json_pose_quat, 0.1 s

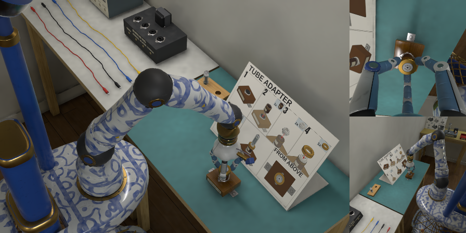R 423 -173 79, -1 -5 -100, -96 27 -1, 36, tips 0 -25 147, 22 13 146, -23 13 146. Base. Camera -247 -885 1423, 37 55 -75, 84 -55 0
{"arm": {"position": [0.423, -0.173, 0.079], "rotation": [0.016, 0.604, -0.796, 0.017], "gripper": 0.036, "thumb": [0.000, -0.025, 0.147], "index": [0.022, 0.013, 0.146], "middle": [-0.023, 0.013, 0.146]}, "base": [0.000, 0.000, 0.000]}

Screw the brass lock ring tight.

{"arm": {"position": [0.423, -0.173, 0.080], "rotation": [0.012, 0.597, -0.802, 0.015], "gripper": 0.020, "thumb": [0.000, -0.012, 0.141], "index": [0.006, 0.003, 0.139], "middle": [-0.006, 0.004, 0.139]}}
